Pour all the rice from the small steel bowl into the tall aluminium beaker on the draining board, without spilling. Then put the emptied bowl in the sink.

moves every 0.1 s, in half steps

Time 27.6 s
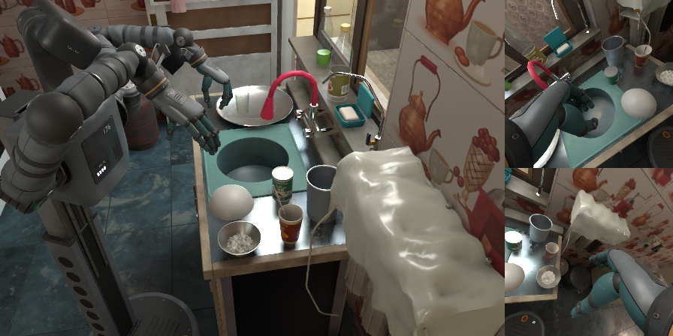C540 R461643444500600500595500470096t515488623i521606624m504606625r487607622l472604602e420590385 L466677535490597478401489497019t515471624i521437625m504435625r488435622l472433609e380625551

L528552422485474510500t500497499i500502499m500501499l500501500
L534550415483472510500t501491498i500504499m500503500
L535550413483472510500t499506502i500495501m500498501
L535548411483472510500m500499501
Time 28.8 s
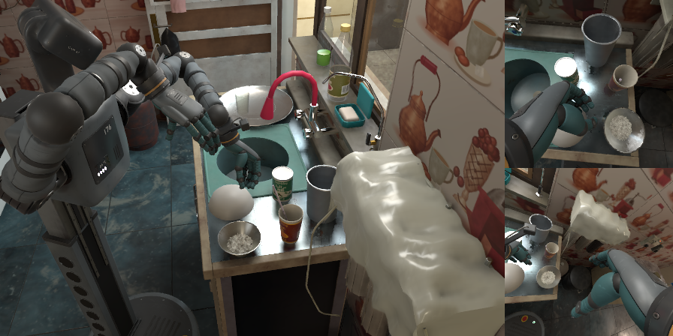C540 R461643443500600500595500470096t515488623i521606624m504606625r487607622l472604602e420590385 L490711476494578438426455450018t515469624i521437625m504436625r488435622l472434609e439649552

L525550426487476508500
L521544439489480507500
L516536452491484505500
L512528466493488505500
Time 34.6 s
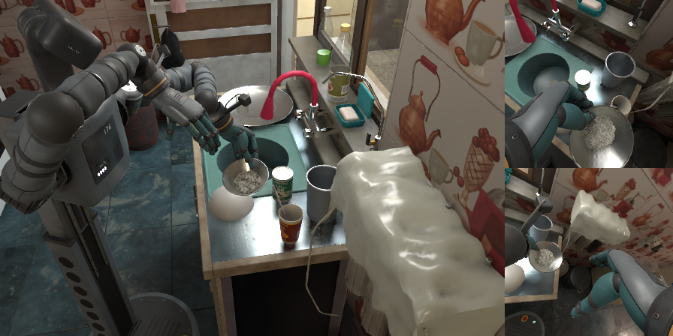C540 R461643444500600500595500470096t515488623i521606624m504606625r487607622l472604602e420589385 L495686477530580447456462418000t515458624i522448626m502448625r488453621l473451610e452652543

L542464547509476493500
L557482551511474493500
L569496554513472490500e509498493
L575506553513472490500
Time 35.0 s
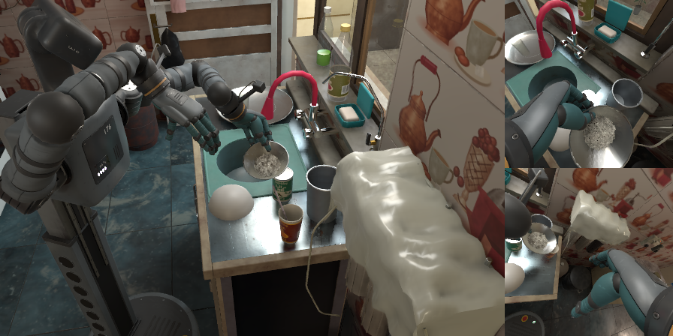C540 R461643444500600500595500470096t515488623i521606624m504606625r487607622l472604602e420589385 L508682489543582462472472408000t515458624i522448626m502448625r488454621l473451610e454651542

L577508555513472490500
L575510555513472490500
L575510555513472488500
L575510555511472489500
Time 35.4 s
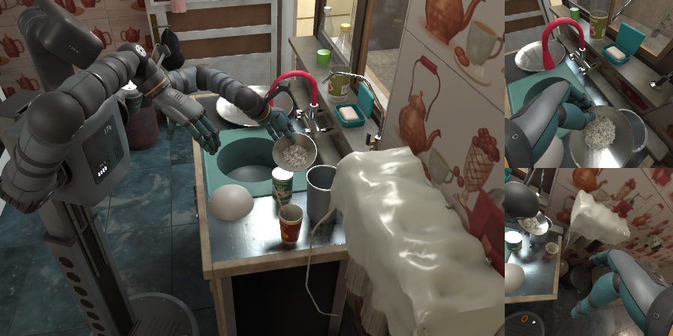C540 R461643444500600500595500470096t515488623i521606624m504606625r487607622l472604602e420589385 L526684502555581480491482402000t515458624i522448626m502448625r488454621l473451610e457653538

L575508553511472491500
L566506546511474491500
L555506539511480491500e526500466
L540504529507486493500
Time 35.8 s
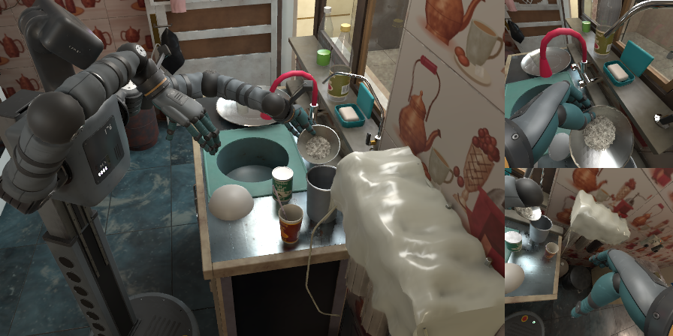C540 R461643444500600500595500470096t515488623i521606624m504606625r487607622l472604602e420589385 L542687514562578498508491401000t515458624i522448626m502448625r488454621l473451610e463654531

L524500517503490496500
L511500507502494498500
L502498502502498498500
hold
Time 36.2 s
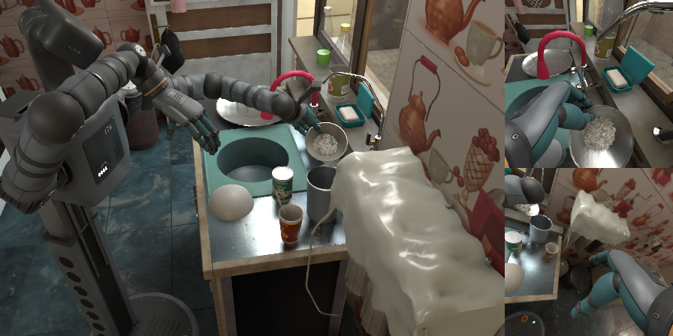C540 R461643444500600500595500470096t515488623i521606624m504606625r487607622l472604602e420589385 L546687517563577503513493401000t515458624i522448626m502448625r488454621l473451610e465654529

Lm503512493
hold
hold
hold
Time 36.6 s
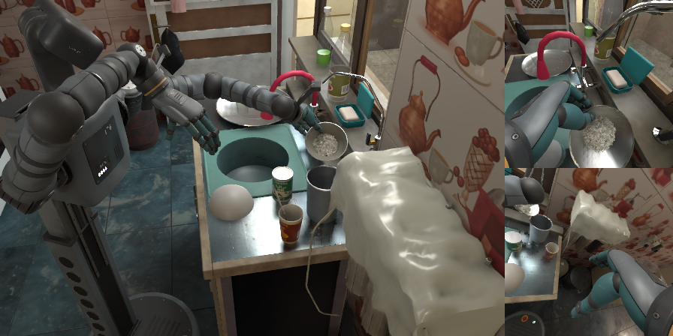C540 R461643444500600500595500470096t515488623i521606624m504606625r487607622l472604602e420589385 L546687517564577503513493401000t515458624i522448626m502448625r488454621l473451610e464654529

hold
hold
L498496496504502500500
L499494492510506501500
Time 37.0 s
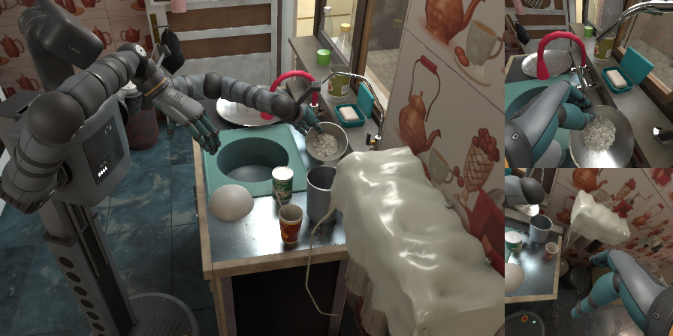C540 R461643444500600500595500470096t515488623i521606624m504606625r487607622l472604602e420589385 L546687517563577504513494401000t515458624i522448626m502448625r488454621l473451610e465654528

L502492484518510502500
L503490477524512501500
L503490473528512500500
L503490473529512502500
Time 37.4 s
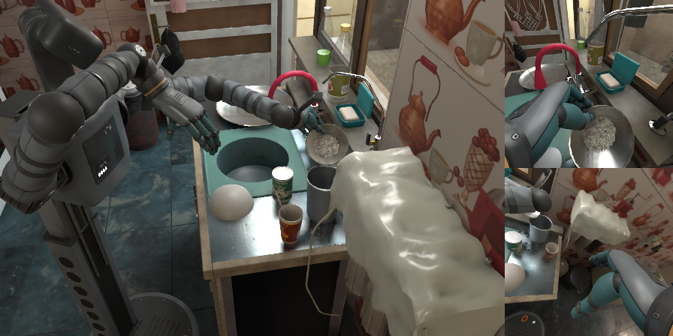C540 R461643444500600500595500470096t515488623i521606624m504606625r487607622l472604602e420589385 L547686513563577512504512401000t515458624i522448626m503448625r488454621l473451610e467655525

L502490471532510502500
L502490471534510502500
L501490474532508502500
L501488476531508502500
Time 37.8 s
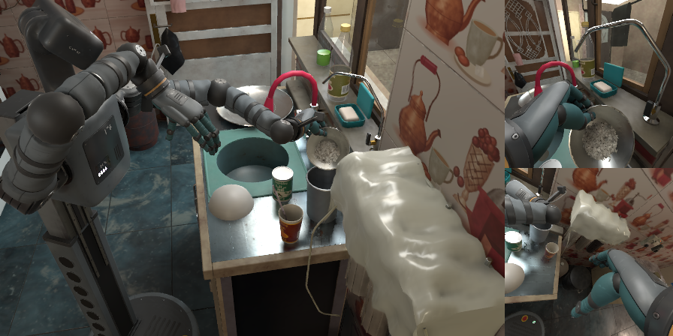C540 R461643443500600500595500470096t515488623i521606624m504606625r487607622l472604602e420589385 L548684508563574526497536407000t515458624i522448626m503448624r488454621l473451610e470655518

L501488478526506501500i497523488r500501499
L500488482524504501500
L500490482522504501500
L500490482522504501500e509496475
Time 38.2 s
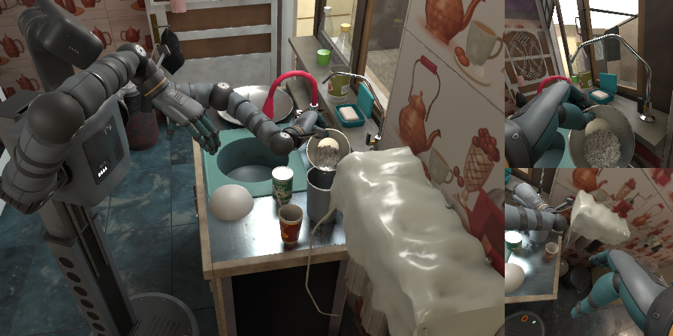C540 R461643444500600500595500470096t515488623i521606624m504606625r487607622l472604602e420589386 L549682504563568538493553416000t515458624i522448626m503448624r487454621l473451610e472655513

L500492482522504499500e509496475
L498492482524504499500
L498492480524504499500
L498492480522504499500
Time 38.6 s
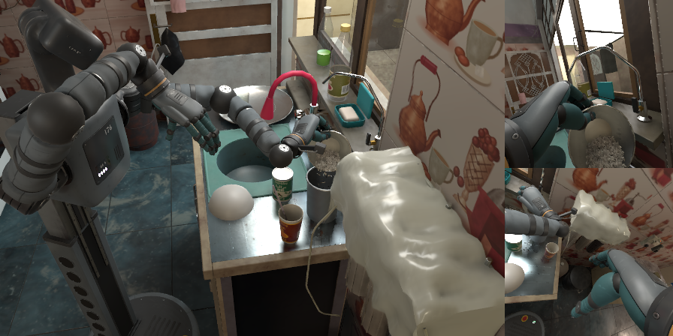C540 R461643444500600500595500470096t515488623i521606624m504606625r487607622l472604602e420589386 L550680500564560547490568427000t515458624i522448626m503448624r487454621l473451610e473655509

L498494480522504499500
L498494480524502499500
L498494482524502499500
L496494482524504499500
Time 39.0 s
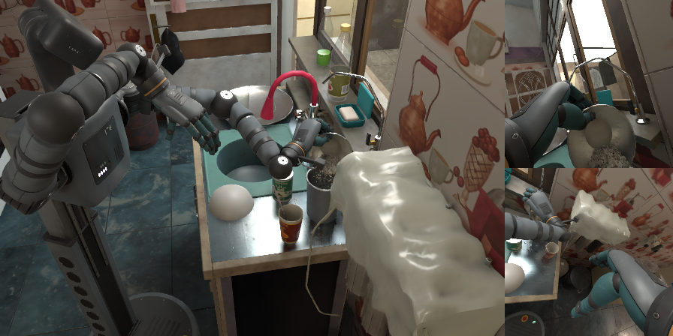C540 R461643444500600500595500470096t515488623i521606624m504606625r487607622l472604602e420589386 L550679497565551556489579440000t515458624i522448626m503448624r488454621l473451610e474656504

L496496480524506499500t505464479i497524487m502512493
L496496480526506499500
L495496478528504500500i497525487m503513492r500500501
L495498474532506500500
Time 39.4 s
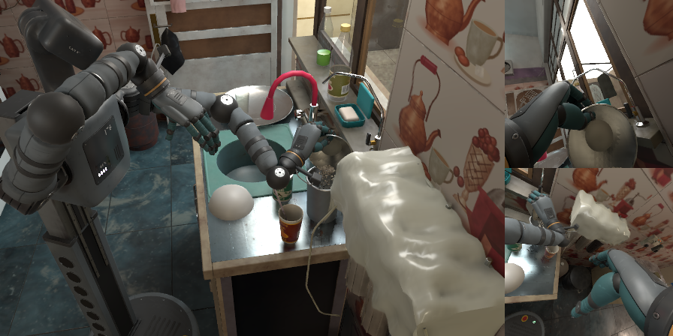C540 R461643444500600500595500470096t515488623i521606624m504606625r487607622l472604602e420589386 L550678493568539562487590458000t515458624i521447626m502449624r488454621l473451610e474658500

L494500470534506500500
L494500468536506499500m503512493r501504498e500508468
L492500469536506499500
L490502469536506497500
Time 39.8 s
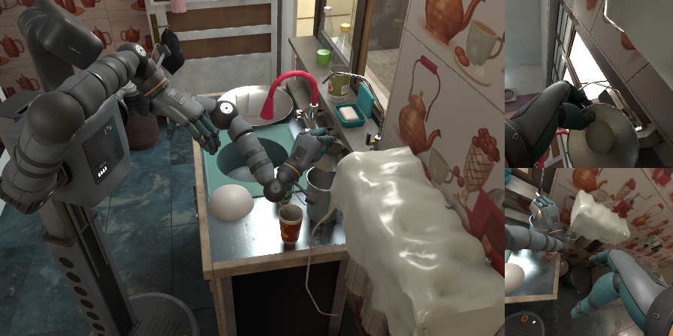C540 R461643443500600500595500470096t515488623i521606624m504606625r487607622l472604602e420589386 L550678486571521567486598484000t515457623i521447626m502450624r488456621l473451610e474660495

L490506471534504498500
L491504475530504498500
L492504483520502499500
L495500491510502499500
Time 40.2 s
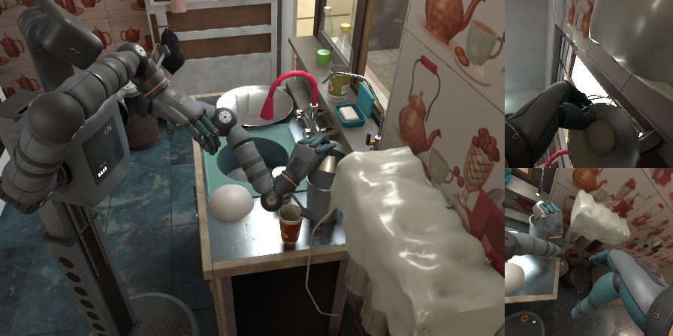C540 R461643443500600500595500470096t515488623i521606624m504606625r487607622l472604602e420589386 L548679481573506568487599506000t516457624i521447626m502450623r488456620l473451610e473663491

L496498497t503464479i498526486m503512493r500500499
L496498499502500500500
Lm502511494
Lm500507496r500501500
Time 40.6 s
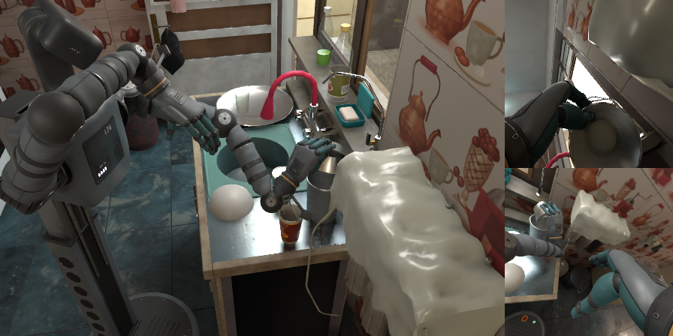C540 R461643444500600500595500470096t515488623i521606624m504606625r487607622l472604602e420589386 L548679481573504568487599508000t516458624i521447626m507449624r488456619l473451610e473663491

Lt502464479m498505497
Lm497504498
Lm499508496
L494496499t502465480m500510495r501501499
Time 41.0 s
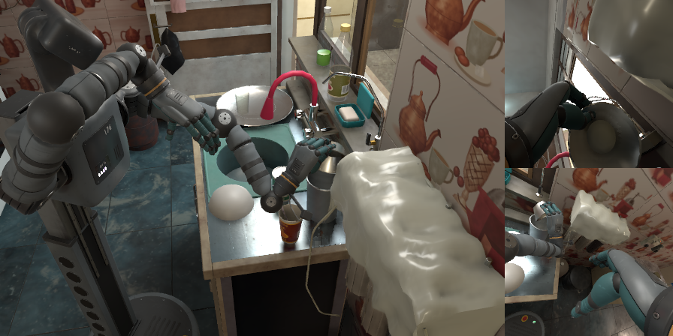C540 R461643444500600500595500470096t515488623i521606624m504606625r487607622l472604602e420589386 L548679481573504568487599508000t516457623i520446626m504448624r488457620l473451610e473663491

hold
L496496500
Lm502510494
hold
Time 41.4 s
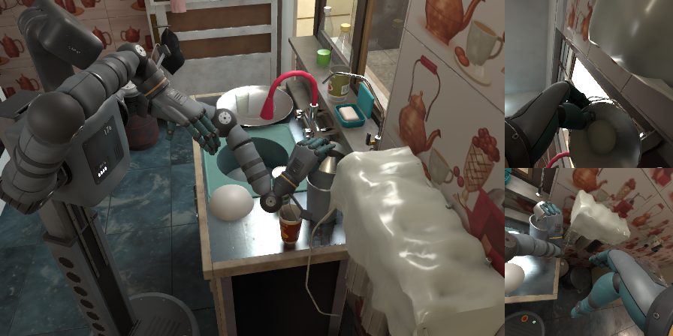C540 R461643444500600500595500470096t515488623i521606624m504606625r487607622l472604602e420589386 L548679481573504568487599508000t516457623i520446626m504449624r489457619l473451610e473663491

L496496500498500500500m501509495
L496496502496498500500t501465480m498506497r500499500
L497494506490498499500
L497494510484496500500m500508496
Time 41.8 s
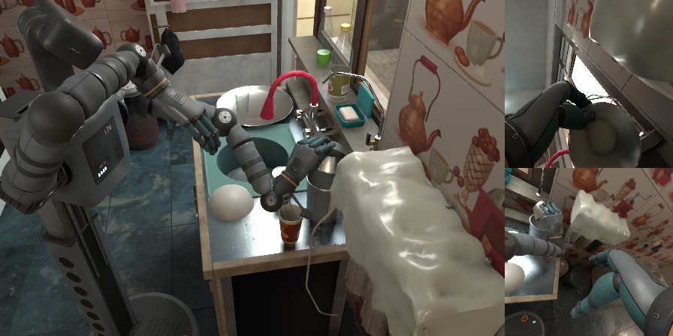C540 R461643444500600500595500470096t515488623i521606624m504606625r487607622l472604602e420589386 L548679482572507569487599503000t516457623i520446626m504449624r489456619l473451610e473663492

L498492516476494501500m501510494
L497490521470494502500
L497488527466494500500t501466480m500509495r500501499
L498490529466492500500r499500500e504484514
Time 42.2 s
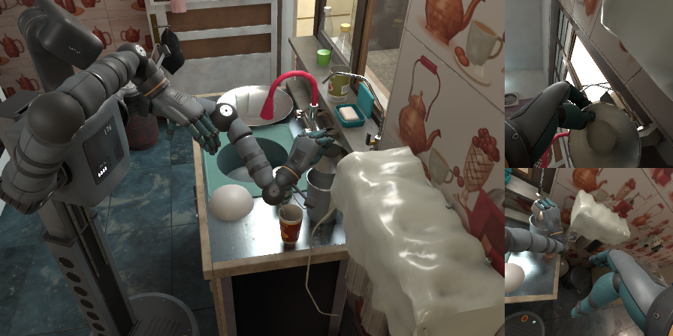C540 R461643443500600500595500470096t515488623i521606624m504606625r487607622l472604602e420589386 L548678486570521569486598485000t516457623i520446626m504449624r489456619l473451610e474660495

L500490528464492501500e504482514
L499490526464492501500m502510494
L498490529464492503500
L498490529464492503500m501509495r501501500
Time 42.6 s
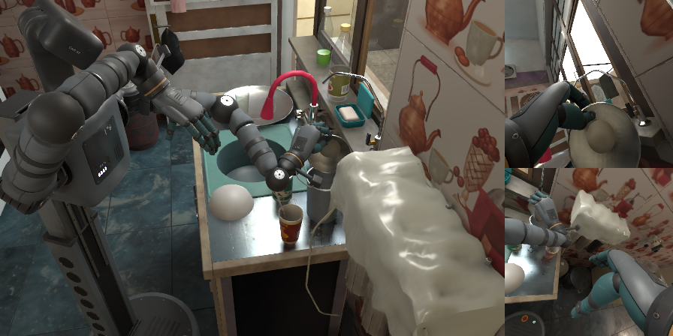C540 R461643443500600500595500470096t515488623i521606624m504606625r487607622l472604602e420589386 L549677493565543563487588454000t516457623i520446626m506448624r488456619l473451610e474657500

L500490528464492501500m498507497
L500490528464492501500
L494492531464492501500m500509495
L488496534464492503500
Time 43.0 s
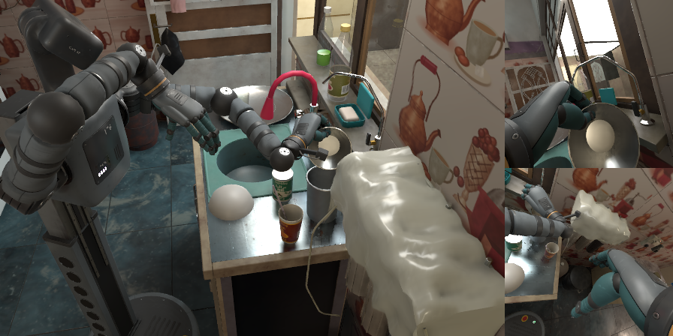C540 R461643444500600500595500470096t515488623i521606624m504606625r487607622l472604602e420589386 L549677499561560552490571431000t515457623i520446626m504448625r489456620l473451610e474654507

L481506539464494504500e490488546
L471514546464494503500
L462520551464494504500
L453526556465494506500
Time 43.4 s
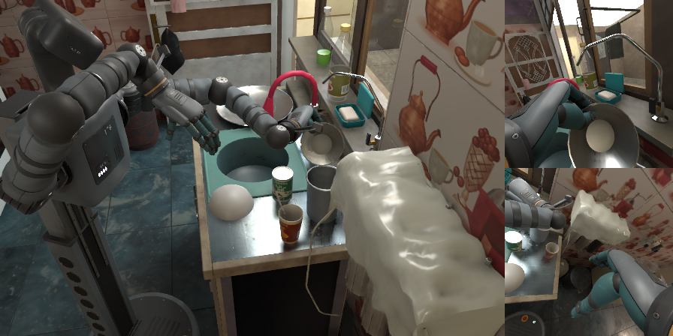C540 R461643444500600500595500470096t515488623i521606624m504606625r487607622l472604602e420589386 L543681509556574536491549413000t515457623i520446626m505448624r489456620l473451610e470653520

L447530559462494505500
L445534561462494505500
L445534561465494506500
L445534559465494506500t501466481m500509496r500502499
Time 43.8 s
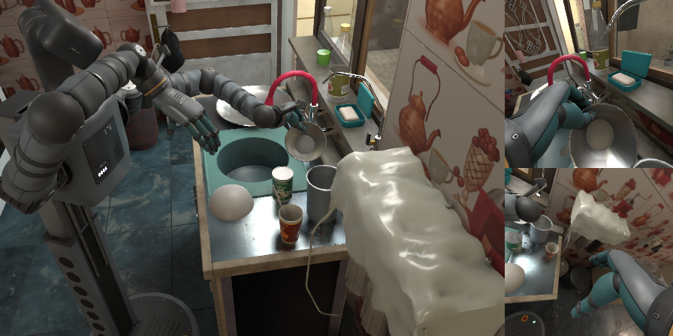C540 R461643444500600500595500470096t515488623i521606624m504606625r487607622l472604602e420589385 L532689522552584516494523403000t515457623i520447626m505448624r489455620l473451610e458653537

L443536560463494507500
L443542560465494506500
L441548558467494506500m500509495r501503498
L439554556467496506500
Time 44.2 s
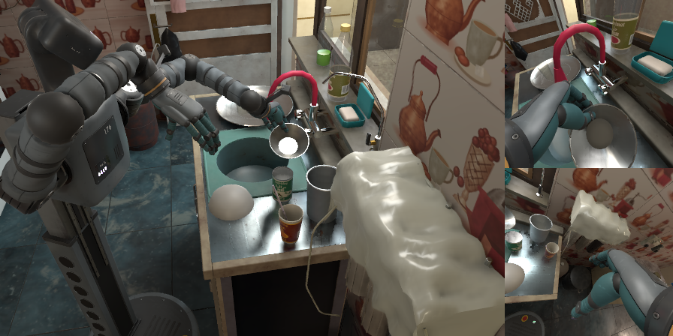C540 R461643444500600500595500470096t515488623i521606624m504606625r487607622l472604602e420589385 L520699534548588495498495400000t515458624i520447626m504448625r488455620l473451610e443648551

L436560554467496506500
L434566553468496506500
L434570551470496506500
L436572550470496506500
